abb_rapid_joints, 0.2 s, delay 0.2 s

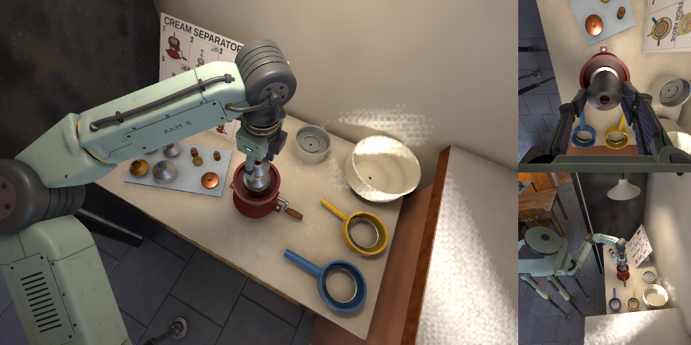R joints -66 112 73 97 -115 -103 48, 687 107 222, 0 0 -100, 100 9 0, 56. Torso joints 569. Base. Camera 473 -26 690, 38 23 -90, 58 -81 4
MoveAbsJ [-66.5,112.1,72.8,96.9,-114.5,-103.0,48.1], vmax, fine, tool0;
g_MoveTo 56.0;
Set_torso [568.9];
Set_base [0.0,0.0,0.0];

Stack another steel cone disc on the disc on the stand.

MoveAbsJ [-66.4,110.9,73.7,97.9,-113.4,-102.0,47.7], vmax, fine, tool0;
g_MoveTo 51.0;
Set_base [-0.2,-0.1,0.0];
